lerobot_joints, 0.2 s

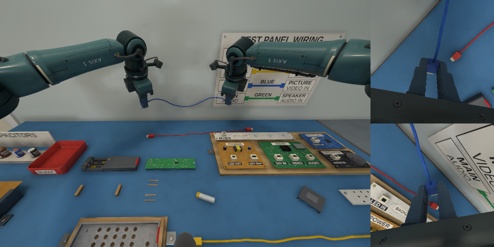R joints 116 24 -112 70 -86 75 -16, 641 -184 946, 42 -12 -90, 77 -47 43, 16. L joints 108 27 -94 74 -92 90 -9, 599 162 953, 30 8 -95, -78 -55 -30, 16. Torso joints 237. Base. Head 0 34. Camera 118 0 1183, 83 0 -56, 0 -100 0
{"right_j1.pos": 116.2, "right_j2.pos": 24.5, "right_j3.pos": -112.5, "right_j4.pos": 70.2, "right_j5.pos": -86.4, "right_j6.pos": 74.5, "right_j7.pos": -16.3, "right_grip.pos": 14, "left_j1.pos": 108.4, "left_j2.pos": 26.6, "left_j3.pos": -94.1, "left_j4.pos": 73.6, "left_j5.pos": -91.7, "left_j6.pos": 89.9, "left_j7.pos": -9.3, "left_grip.pos": 14, "t1.pos": 236.8, "forward.pos": 0.0, "left.pos": 0.0, "turn_left.pos": 0.0, "pan.pos": -0.1, "tilt.pos": 34.4}

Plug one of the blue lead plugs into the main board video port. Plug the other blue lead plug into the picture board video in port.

{"right_j1.pos": 117.1, "right_j2.pos": 29.5, "right_j3.pos": -112.0, "right_j4.pos": 76.1, "right_j5.pos": -88.8, "right_j6.pos": 69.5, "right_j7.pos": -7.1, "right_grip.pos": 0, "left_j1.pos": 108.3, "left_j2.pos": 27.5, "left_j3.pos": -92.8, "left_j4.pos": 79.9, "left_j5.pos": -94.1, "left_j6.pos": 85.5, "left_j7.pos": 2.9, "left_grip.pos": 0, "t1.pos": 236.8, "forward.pos": 0.1, "left.pos": 0.0, "turn_left.pos": 0.0, "pan.pos": -0.1, "tilt.pos": 34.4}
